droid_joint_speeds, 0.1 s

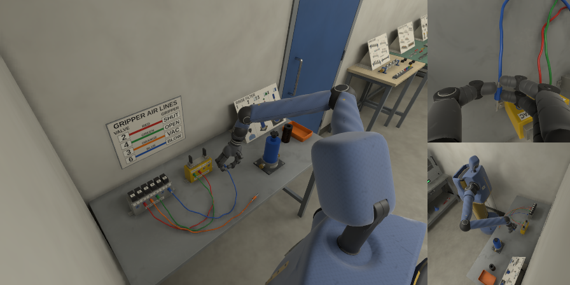R joints 106 66 -120 110 -58 8 65, 712 -406 78, 12 27 -95, 35 89 30, 4, tips 0 -15 158, 15 10 160, -15 14 160. Torso joints 729. Base. Camera 80 354 1098, 53 -56 -64, -73 -68 -1

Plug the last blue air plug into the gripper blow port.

[-0.13, -0.14, 0.08, 0.05, 0.32, 0.22, -0.22, 1.00, 0.000, 0.000, 0.000, 0.000, 0.000, 0.000, 0.000, 0.000, 0.000, -0.013, 0.000, 0.000, 0.00]
